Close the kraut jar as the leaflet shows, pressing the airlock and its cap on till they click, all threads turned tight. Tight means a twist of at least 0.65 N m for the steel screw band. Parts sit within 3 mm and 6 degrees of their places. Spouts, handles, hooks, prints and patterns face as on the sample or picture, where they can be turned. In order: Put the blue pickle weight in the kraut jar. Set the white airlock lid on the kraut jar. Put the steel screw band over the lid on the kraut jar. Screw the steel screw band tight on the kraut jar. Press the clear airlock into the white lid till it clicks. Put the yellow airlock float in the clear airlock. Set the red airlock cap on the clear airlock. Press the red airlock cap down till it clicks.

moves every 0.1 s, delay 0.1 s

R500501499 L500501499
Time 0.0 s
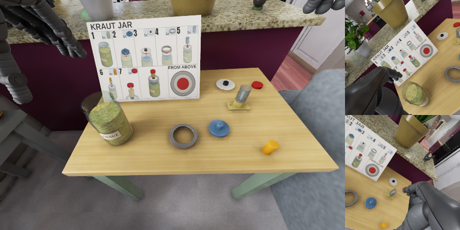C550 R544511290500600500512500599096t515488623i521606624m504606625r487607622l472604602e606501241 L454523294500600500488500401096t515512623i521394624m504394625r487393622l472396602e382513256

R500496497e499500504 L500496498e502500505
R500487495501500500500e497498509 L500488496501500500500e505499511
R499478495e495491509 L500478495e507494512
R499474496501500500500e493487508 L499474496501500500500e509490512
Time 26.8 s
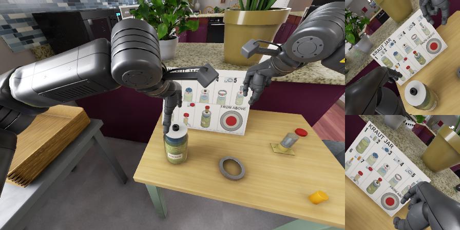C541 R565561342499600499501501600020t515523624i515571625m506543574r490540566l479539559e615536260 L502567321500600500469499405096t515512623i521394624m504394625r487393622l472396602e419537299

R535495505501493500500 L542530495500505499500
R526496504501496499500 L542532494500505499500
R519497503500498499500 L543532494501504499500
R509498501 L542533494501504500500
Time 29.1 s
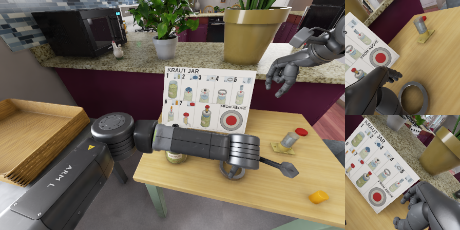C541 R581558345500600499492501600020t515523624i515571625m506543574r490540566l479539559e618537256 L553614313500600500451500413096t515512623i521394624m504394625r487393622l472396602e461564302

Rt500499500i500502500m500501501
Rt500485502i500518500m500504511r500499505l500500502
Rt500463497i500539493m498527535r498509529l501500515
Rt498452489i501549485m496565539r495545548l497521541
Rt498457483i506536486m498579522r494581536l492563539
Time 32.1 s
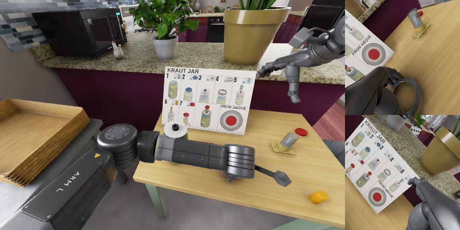C541 R581558345500600499492501600096t516463606i521630607m504630608r488631605l469625584e618537256 L553623312500600500450500413087t515505624i521403625m504403625r488407622l472405607e462572301

R495503499500500501500t499505506i500495505m500494505r500494505l501496505 L499499499t500479501i500511501m500505500
R489507498500500502500t499512509i500489509m500489509r500489509l502491510 L499496499m500506500r500503500
R483511496500499505500t500512509i500488510m500488510r500488510 L496490496500499500500
R478515494499499510500t500510507i500488509m500488509r500488509l502491509 L491485491500497500500
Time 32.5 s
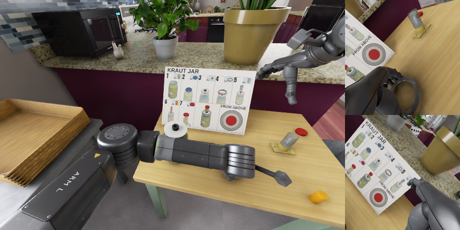C541 R578560345498600499491501600096t515470612i521623613m504623615r488623611l471619590e618539257 L553622312500600500450500413084t515502624i522403625m504402625r487408621l472407608e461571301

R475517493499500515500t500506504i500495504m500494504r500495504l501497503e505510496 L484481484500494500500
R473520493498500517500t500504502i500495503m500496502r500496503l501496504 L479479478500489500500
R472520493498499517500t500503502m500498501r500498501l500497502 L475479473500485500500
R472521494498499518500t500497499i500496502m500497501 L473480472500483500500
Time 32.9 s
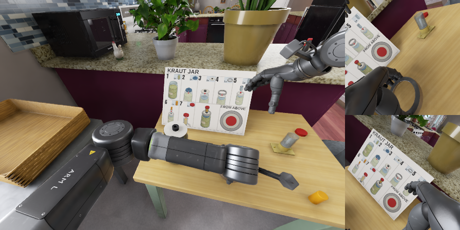C541 R567568342476597497490501600096t515479618i521614619m504614621r488615617l472613596e621545256 L546614305500600500461500408084t515502624i522403625m504402625r487408621l472407608e459569302

R473520494498500518500t500495497i500499500m500499500 L472480472499482500500e503487502
R473520494498500518500t500501500 L473481471499481500500e506476502
R472521493499500518500t500505502i500498501m500499501 L472480472500481501500e507468502
R472521493499499518500t500501500i500501500m500501500 L471478474500482501500e506465501
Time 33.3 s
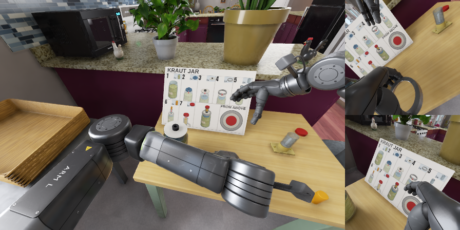C541 R554576340452588494489501599096t515478618i521612620m504613621r488614618l472611597e622553254 L535605293501600500486500401084t515502624i522403625m504402625r487408621l472407608e460561303

R472521493498499518500t500501500m500500501 L469477478499482501500e502463500
R472521494498500518500t500507502i500497501m500498500 L468475482499481501500e498457499
R472521494498500517500t500501501i499500500m500500499 L468474489500482501500e493453497
R472522493498500517500t500503501i500497501m500499500 L467472497500482501500e484452496
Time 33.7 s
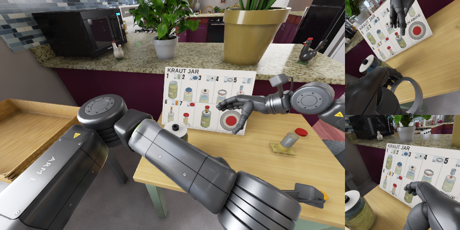C541 R543583337433574491488501599096t515481619i521612621m504613622r488614618l472611597e623559253 L524596285501600500510500400084t515502624i522403625m504402625r487408621l472407608e460548303

R471522493499499518500t500497499i500502499m500502500 L468472506499482500500e477455494
R471522494499499518500 L470473513499481500500e471454492
R471522494498500518500 L473474520499481501500e471456488
R470521493498500518500 L475475525500482501500e472460486
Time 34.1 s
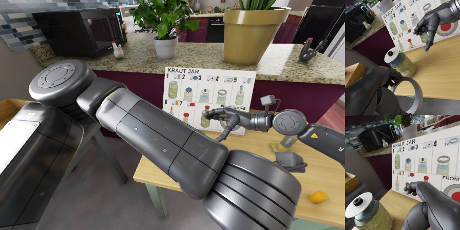C541 R529592334415551489487500599096t515481619i521612620m504613622r488614618l472611597e620573253 L509583288501600500539500408084t515502624i522403625m504402625r487408621l472407608e449524299

R471520494498500517500 L477477529500482500500e474464484
R472519494499500515500 L480479532500482500500i498512501r501504500e479466482
R475515495499500512500 L483482535500482500500e486470482
R479511496499500507500 L487486537500482500500e495476484
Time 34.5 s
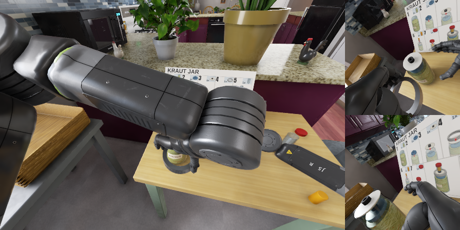C541 R517599332405530487487500599096t515481619i521612620m504613622r488614618l472611597e614588253 L500574301500600500562499421084t515502624i521403625m504403625r488408621l472407608e440510292

R486505498 L492491540500482500500e505481487
L498498541500482500500t499481501i499511501r500502500e516488492
L502502539501484500500e520499500
R500501499 L504506534501487501500e519509506
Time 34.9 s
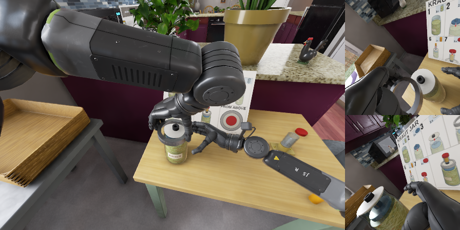C541 R512601331404526487487500599096t515481619i521612620m504613622r488614618l472611597e613589254 L498571316501600499579499438084t515503624i521404625m504403625r487408621l472407608e442505289

L503509527501491500500e516511507
L502510519e509510506
L501508510501499500500
hold
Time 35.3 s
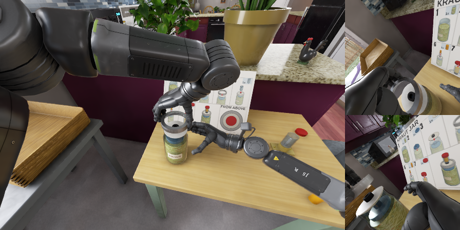C541 R512601331404526487487500599096t515481619i521612620m504613622r488614618l472611597e613589254 L499574329500600500586500450084t515503624i521403625m503403625r487408621l472407608e449510291

hold
hold
hold
hold
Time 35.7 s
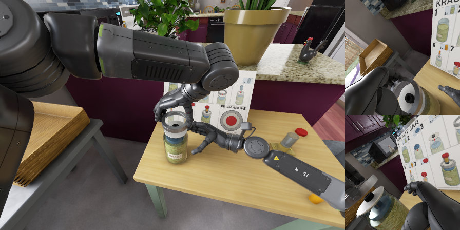C541 R512601331404526487487500599096t515481619i521612620m504613622r488614618l472611597e613589254 L499575330500600500586500450084t515503624i521403625m503403625r487408621l472407608e449510292

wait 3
R492503498 L500502499t500470500i499517502m501509501r501504501
R483505496501499501500 L500503499t501455496i499525501m501513500r501505501
R476507496 L500504499500499500500t502454495i499526501m501514500r501507500
R473508496500500500500 L499504498i499526500r501506500
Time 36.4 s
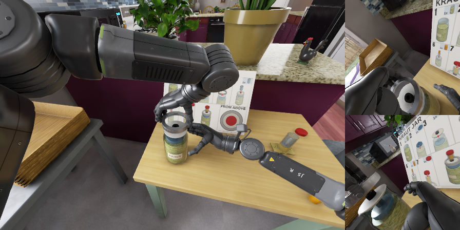C541 R506603330404525487486499599096t515481619i521612620m504613622r488614618l472611597e610590257 L500575330500600500587500450083t515501624i521404625m504403625r487408622l472407608e449511292

R475507496 L499504498
R479506496 L499504499r501507500
R486505497
R492502499
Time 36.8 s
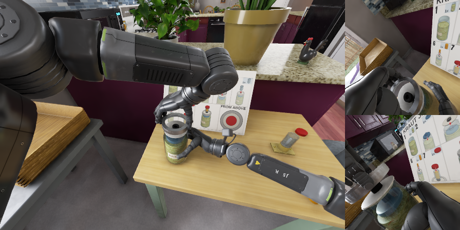C541 R498605329404525487486500599096t515481619i521612620m504613622r488614618l472611597e607587262 L499577329500600500587500450083t515501625i521404625m504403625r487408622l472407608e449511292

hold
hold
R500501499
Rt500504503i500496503m500495503r500495503l500495504
hold
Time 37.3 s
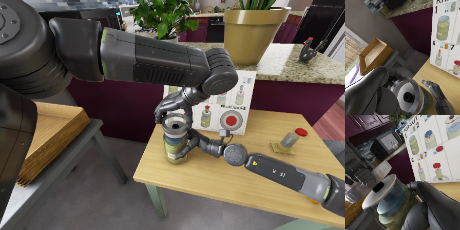C541 R497605329404525487486500599096t515481619i521612621m504613622r488613618l472610598e607587263 L499577329500600500587500450083t515501625i521404625m504403625r487408622l472407608e449511292

Rt500505503i500495503m500494503r500494503l500495504
Rt500501501i500493503m500494502r500494502l500495503
Rt500500499i500494502m500494500r500494501l500495503
Ri500499500m500495500
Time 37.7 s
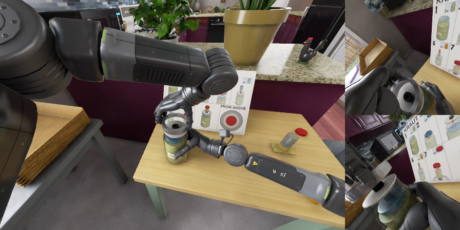C541 R497605329404525487486500599096t515483621i521606624m504605625r488605622l472603603e607587263 L499577329500600500587500450083t515501625i521404625m504403625r487408622l472407608e449511292

Rm500495500r500495500l500499501
Rm500494500r500496500
Rt500499499i500502499r500496500l501497502
Rm500495500r500495500l501496502
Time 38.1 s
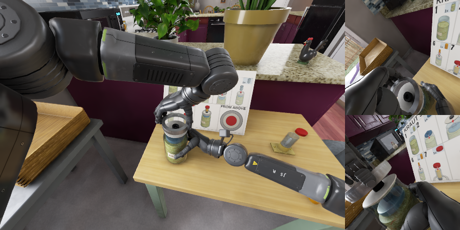C541 R497605329404525487486500599096t515483620i521607623m504599625r488600622l472601604e607587263 L499577329500600500587500450083t515501625i521404625m504403625r487408622l472407608e449511292

Rt500498499m500494500r500495500
Rt500498499r500495500l500497501
Rt500512504i500494502r500499500l499500500
Rt501529506i499485504m500493500r500501500l500501500
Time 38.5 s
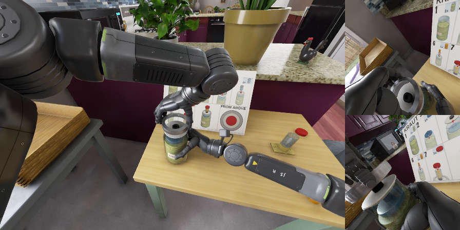C541 R497605329404525487486500599096t515483620i521607623m504594625r488595622l472596606e607587263 L499577329500600500587500450083t515501625i521404625m504403625r487408622l472407608e449511292

Rt501542504i499478504m500489500
Rt501534502m500486499r500495501
Rt501536501i500481504m500480498r500489501l500497501
Ri500483504l500497501 Lt500455494i498527500
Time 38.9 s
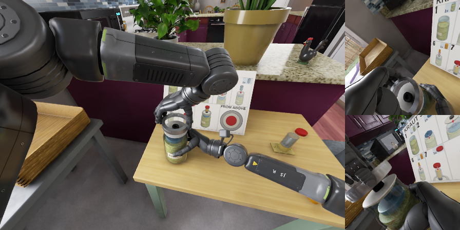C541 R497605329404525487486499599088t515494623i521598626m504595625r488596622l473596607e607587263 L499577329500600500587500450083t515501625i521404625m504403625r487408622l472407608e449511292

hold
Ri500475504l499502499
hold
L500502499
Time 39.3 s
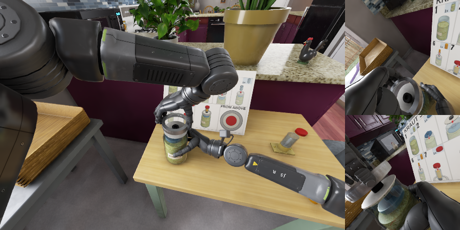C541 R497605329404525487486499599091t515492623i521602626m504593626r488594622l473593608e607587263 L499577329500600500587500450083t515501624i521404625m504403625r487408622l472407608e449511292

L500505498
L499509497
L499512498
Rt500537501 L499512499
